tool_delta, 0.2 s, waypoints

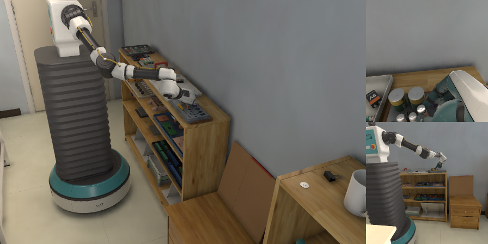R 39 787 1597, -6 72 69, 99 -2 11, 2, tips 15 36 124, 16 60 125, 7 44 67, -10 41 60, -21 40 54. Base. Camera 1723, 1 50 86, 100 -3 0

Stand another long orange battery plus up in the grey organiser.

R499501500500499500499t501505498i501495498m500500500r500500499l500500499 B500501500
